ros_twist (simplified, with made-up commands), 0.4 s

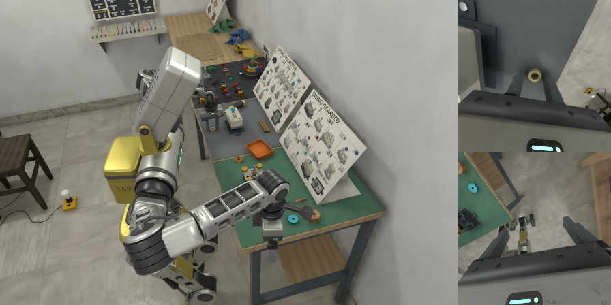R 380 -309 292, 0 0 -100, 0 -100 0, 110. L 177 538 16, 0 0 -100, -96 -28 0, 38. Base. Camera 309 -805 1055, -3 74 -67, 100 0 -5

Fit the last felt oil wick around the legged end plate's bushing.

right_twist: {linear: {x: 0.000, y: 0.000, z: 0.000}, angular: {x: 0.00, y: 0.00, z: 0.00}}
right_gripper: {position: 0.110}
left_twist: {linear: {x: -0.001, y: 0.001, z: -0.001}, angular: {x: -0.01, y: 0.00, z: 0.00}}
left_gripper: {position: 0.032}
cmd_vel: {linear: {x: 0.000, y: 0.000}, angular: {z: 0.000}}
